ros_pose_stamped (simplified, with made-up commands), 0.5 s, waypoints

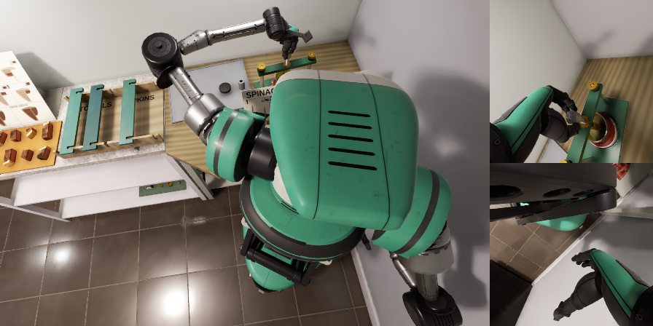R 36 -254 785, -67 -58 -46, 40 23 -89, 96, tips 15 -12 123, 21 106 124, 4 106 125, -13 107 122, -28 104 102. L 508 244 1070, 1 1 -100, -100 5 -1, 21, tips 14 -29 124, 24 -64 125, 6 -65 125, -10 -43 56, -22 -42 51. Base. Camera -212 14 1778, 33 24 -91, 43 -90 -8
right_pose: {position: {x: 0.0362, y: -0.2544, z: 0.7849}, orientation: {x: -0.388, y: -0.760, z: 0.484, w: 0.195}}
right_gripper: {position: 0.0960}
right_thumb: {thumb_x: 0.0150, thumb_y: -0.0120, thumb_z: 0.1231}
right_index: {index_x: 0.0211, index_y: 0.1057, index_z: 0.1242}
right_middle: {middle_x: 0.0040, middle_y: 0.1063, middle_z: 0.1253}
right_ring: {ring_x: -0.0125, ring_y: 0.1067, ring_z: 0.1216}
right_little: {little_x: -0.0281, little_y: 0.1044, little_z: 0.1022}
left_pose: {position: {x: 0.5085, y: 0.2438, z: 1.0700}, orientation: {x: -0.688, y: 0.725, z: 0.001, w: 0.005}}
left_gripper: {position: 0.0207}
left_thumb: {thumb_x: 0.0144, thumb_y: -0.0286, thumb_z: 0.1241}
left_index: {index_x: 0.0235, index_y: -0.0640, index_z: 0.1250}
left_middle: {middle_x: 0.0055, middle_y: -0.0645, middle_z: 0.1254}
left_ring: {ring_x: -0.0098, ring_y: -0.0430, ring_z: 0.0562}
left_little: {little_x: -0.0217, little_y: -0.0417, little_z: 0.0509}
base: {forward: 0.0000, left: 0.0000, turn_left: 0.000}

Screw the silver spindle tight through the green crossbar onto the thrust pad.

right_pose: {position: {x: 0.0362, y: -0.2548, z: 0.7848}, orientation: {x: -0.390, y: -0.760, z: 0.483, w: 0.192}}
left_pose: {position: {x: 0.5074, y: 0.2440, z: 1.0680}, orientation: {x: -0.348, y: 0.938, z: 0.002, w: 0.002}}
left_gripper: {position: 0.0055}
left_thumb: {thumb_x: 0.0154, thumb_y: -0.0403, thumb_z: 0.1211}
left_index: {index_x: 0.0226, index_y: -0.0579, index_z: 0.1233}
left_middle: {middle_x: 0.0064, middle_y: -0.0592, middle_z: 0.1232}
left_ring: {ring_x: -0.0099, ring_y: -0.0432, ring_z: 0.0561}
left_little: {little_x: -0.0209, little_y: -0.0405, little_z: 0.0523}
base: {forward: -0.0002, left: 0.0002, turn_left: 0.000}
